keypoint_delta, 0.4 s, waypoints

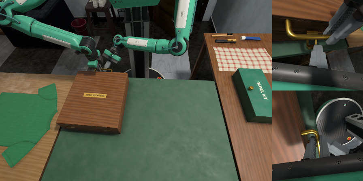R -279 683 632, 2 99 12, 10 -12 99, 10. L -252 712 652, -53 58 -62, -84 -30 45, 0. Base. Camera 767, -5 83 56, 100 6 0

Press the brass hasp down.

R501504502500500507499500498 L496520478500500500500499500 B500500500
